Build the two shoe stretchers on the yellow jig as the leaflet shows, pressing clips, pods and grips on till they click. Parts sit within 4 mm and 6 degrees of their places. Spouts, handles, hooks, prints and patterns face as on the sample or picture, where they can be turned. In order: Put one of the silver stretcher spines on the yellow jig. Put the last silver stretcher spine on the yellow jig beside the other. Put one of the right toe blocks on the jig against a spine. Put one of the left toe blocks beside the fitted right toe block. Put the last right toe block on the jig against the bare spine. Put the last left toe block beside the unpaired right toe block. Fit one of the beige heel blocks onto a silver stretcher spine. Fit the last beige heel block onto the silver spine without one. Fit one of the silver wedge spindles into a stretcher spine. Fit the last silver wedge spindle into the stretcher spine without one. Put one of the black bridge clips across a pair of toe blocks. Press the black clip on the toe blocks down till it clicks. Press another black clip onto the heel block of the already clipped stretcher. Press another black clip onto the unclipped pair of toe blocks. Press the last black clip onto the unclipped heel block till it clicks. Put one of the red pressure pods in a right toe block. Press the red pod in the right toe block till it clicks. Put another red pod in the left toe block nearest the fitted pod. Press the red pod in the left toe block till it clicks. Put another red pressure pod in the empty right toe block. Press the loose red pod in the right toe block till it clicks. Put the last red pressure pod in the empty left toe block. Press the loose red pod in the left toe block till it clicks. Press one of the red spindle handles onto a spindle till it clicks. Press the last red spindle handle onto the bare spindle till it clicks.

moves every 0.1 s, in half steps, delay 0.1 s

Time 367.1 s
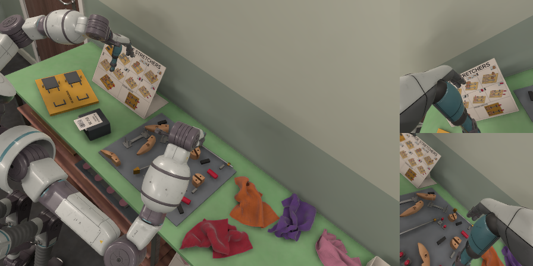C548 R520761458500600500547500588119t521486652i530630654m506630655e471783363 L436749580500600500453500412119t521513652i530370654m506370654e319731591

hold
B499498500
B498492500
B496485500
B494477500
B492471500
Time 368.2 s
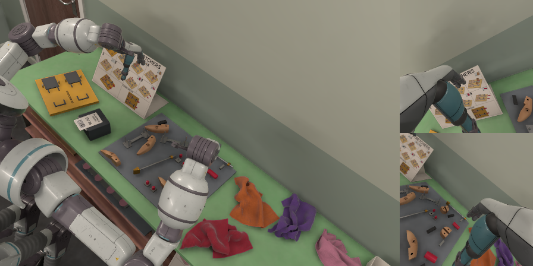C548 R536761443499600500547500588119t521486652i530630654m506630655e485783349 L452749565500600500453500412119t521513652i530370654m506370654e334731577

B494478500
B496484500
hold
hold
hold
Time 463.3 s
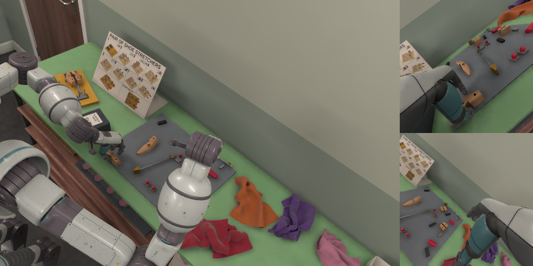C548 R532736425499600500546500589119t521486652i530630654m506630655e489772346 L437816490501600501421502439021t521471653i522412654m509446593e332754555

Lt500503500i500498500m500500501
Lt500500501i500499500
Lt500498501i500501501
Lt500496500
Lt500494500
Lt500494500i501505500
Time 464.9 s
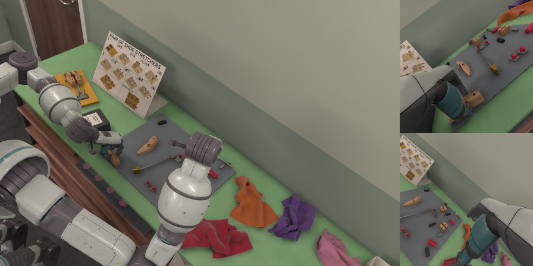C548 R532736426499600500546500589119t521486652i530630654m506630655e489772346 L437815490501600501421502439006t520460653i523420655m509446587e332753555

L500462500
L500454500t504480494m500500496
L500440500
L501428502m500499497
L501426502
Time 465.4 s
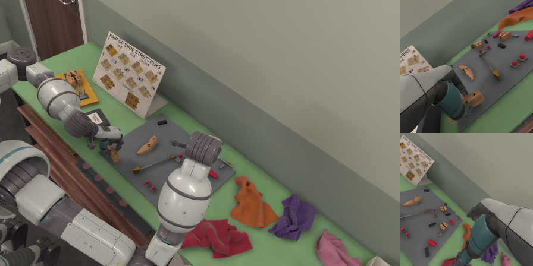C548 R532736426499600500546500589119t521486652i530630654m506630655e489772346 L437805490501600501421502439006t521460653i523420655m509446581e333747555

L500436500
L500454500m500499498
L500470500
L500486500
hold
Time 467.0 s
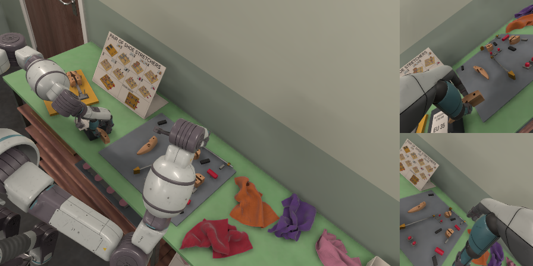C548 R519735438500600500546500589119t521486652i530630654m506630655e477772357 L424790502501600501421502439007t521460653i523420655m509444578e322738566

B508529500
B506523500
B504516500
L503500498501500502500 B502508500
hold
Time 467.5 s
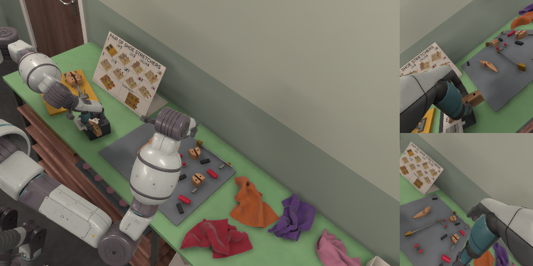C548 R509735447500600500546500589119t521486652i530630654m506630655e467772367 L414790511501600501421502439007t521460653i523420655m509444578e311738576

hold
hold
hold
Lt505480494i503520493
hold
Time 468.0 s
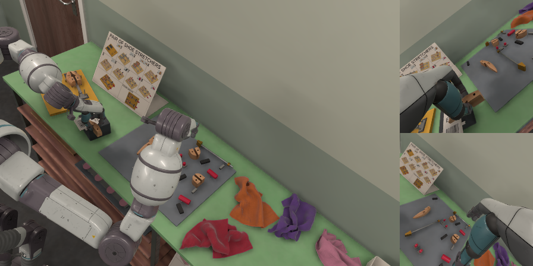C548 R510736446499600500546500589119t521486652i530630654m506630655e466772367 L415791510501600501421501439007t521460653i523420655m509444578e311738576

hold
hold
L499488503
L493476509
L479474524
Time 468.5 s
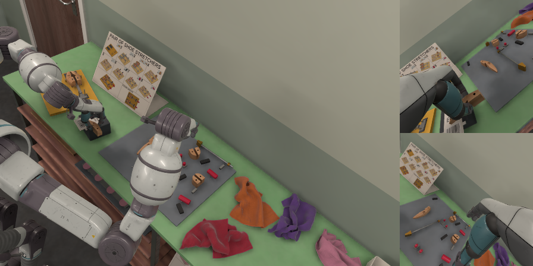C548 R510736446499600500546500589119t521486652i530630654m506630655e466772367 L415789511501600501421501439007t522460653i523421655m509444578e311738576

L464484542500502500500
L449492563500504500500
L439496578501504497500
L431500587501504497500
L427504592501506497500
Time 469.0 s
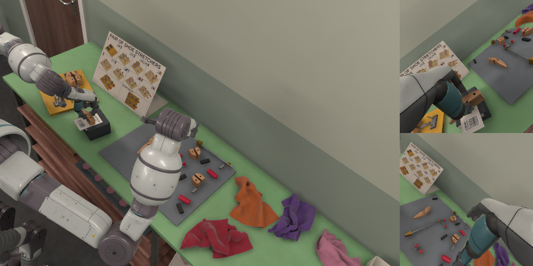C548 R510736446499600500546500589119t521486652i530630654m506630655e466772367 L404786525502600502420503441007t522460653i523421655m509444578e294736581

L425506593500506500500
L427506592500504500500
L426506590500504500500
L427508592502504499500
L425508593501504497500
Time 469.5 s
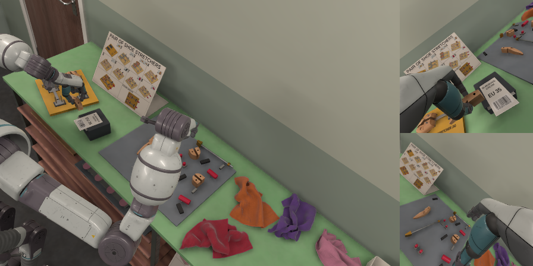C548 R510736446499600500546500589119t521486652i530630654m506630655e466772367 L385788548503600502417503444007t522460653i523421655m509444578e260738584

L425508593499504498500e374500475
L425508593499506498500e384496469
L427508592502506499500e392498466
L427510592502504499500e400502464
L427512592502504499500e410500462
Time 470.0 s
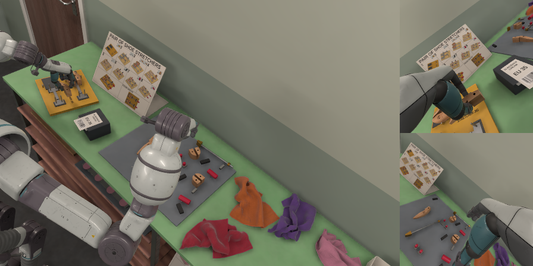C548 R509736446499600500546500589119t521486652i530630654m506630655e466772367 L366790572505600502415505448007t522460653i523421655m509444578e229738577

L425512593501504497500e418502460
L426512590501504497500e421500461
L428514587501504497500
L437514582502504499500
L447520568500504500500
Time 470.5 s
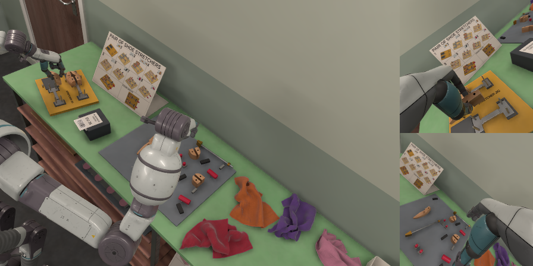C548 R509736446499600500546500589119t521486652i530630654m506630655e466772367 L348793595507600503413507452007t522460653i523421655m509444578e208739567

L459526552
L476530530500502500500
L491530512
L498520501
hold
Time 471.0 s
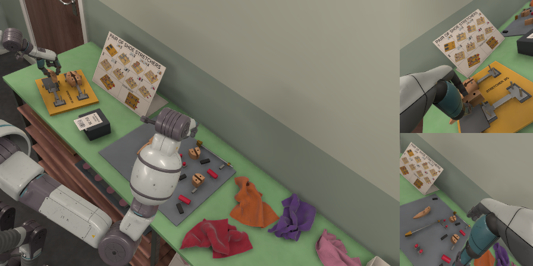C548 R509736446499600500546500589119t521486652i530630654m506630655e466772367 L341800604507600502412507454007t522460653i523421655m509444578e203741564

hold
hold
L501502502501504502500
L502504503501508502500
L502506503499506503500
L502508499
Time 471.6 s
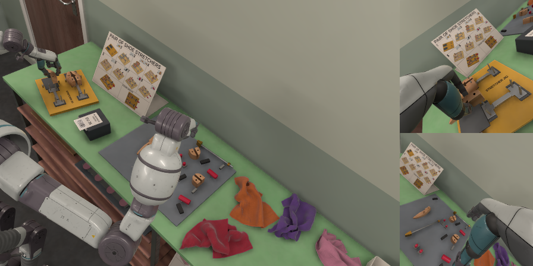C548 R509736446499600500546500589119t521486652i530630654m506630655e466772367 L341800604506600503411507456007t522460653i523421655m509444578e203741564

L501510497
L499512498e500496500
L500516500
L500518500t502480494
L502524499
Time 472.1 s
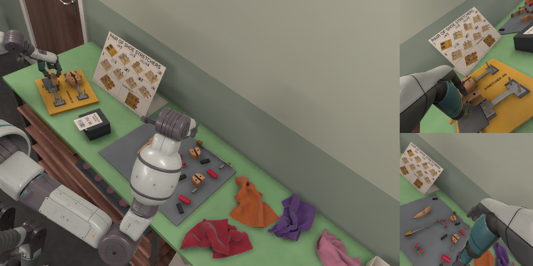C548 R509735446500600500546500589119t521486652i530630654m506630655e466772367 L341803604505600502410506457007t522460653i523421655m509444578e203741564

L500526500
L500528500
L500524500
L502522499
L500518500
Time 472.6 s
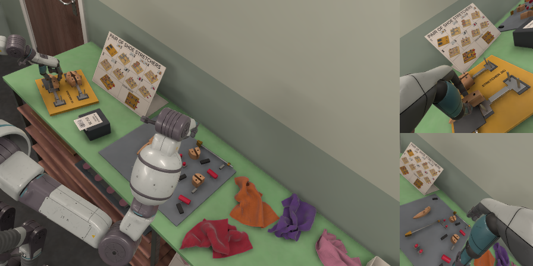C548 R509736446499600500546500589119t521486652i530630654m506630655e466772367 L341809604505600502410506457007t521460653i523421655m509444578e204744564

L500514500
L498508501
hold
hold
hold
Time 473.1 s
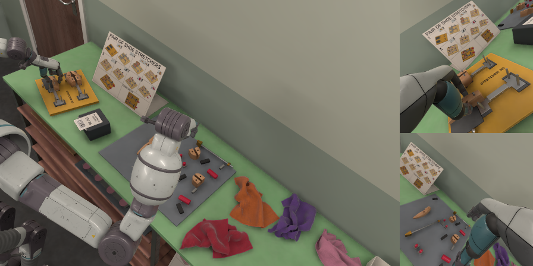C548 R509736446499600500546500589119t521486652i530630654m506630655e466772367 L341813604505600502410506457007t521460653i523421655m509444578e204745564

L500502500t503485496i502515496
Lt501495499i501505499
L502502499t500501500i500499500
L503500501
L504500502t500501500
L502498503t500501500i500499500
L501494502t500503500i499497500
L500486500t500507500i499495500m500501504
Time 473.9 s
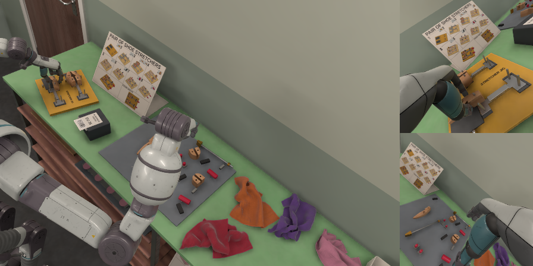C548 R509736446499600500546500589119t521486652i530630654m506630655e466772367 L342812604505600502410506457011t521463653i523419655m509444578e205745565

L500470500t501507500m500501507
L500452500t501504500i500499500m500499509
L500438500m500500508e495474499
L502432499t500499500m500500503
L502434499m500500503
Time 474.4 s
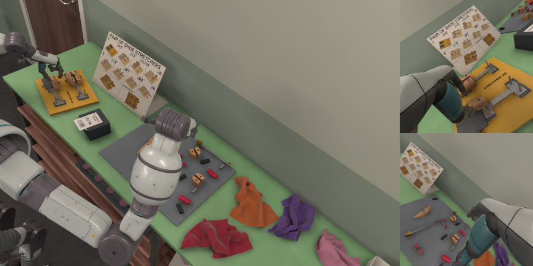C548 R509736446499600500546500589119t521486652i530630654m506630655e466772367 L342804605505600502410506457019t521469653i523415655m509445587e204742564

L502446499m500500503
L500460500
L500474500m500500502
L500488500m500500502
hold
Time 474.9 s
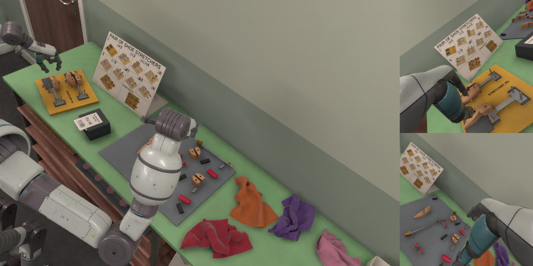C548 R509736446499600500546500589119t521486652i530630654m506630655e466772367 L342791604505600502410506457018t522469653i523415655m509445591e204738564

hold
hold
B499497500
B498491500
B496484500
B494478500
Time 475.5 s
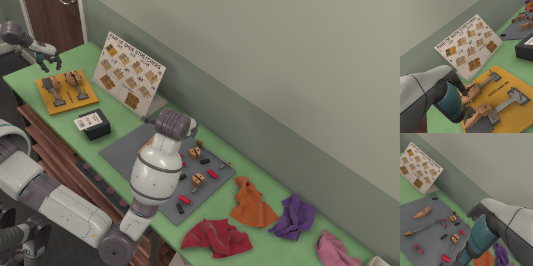C548 R510735446500600500546500589119t521486652i530630654m506630655e467772366 L342791604506600502410506457018t522469653i523415655m509445593e205738564

B492473500
B491469500
B490466500
B490463500
B489462500
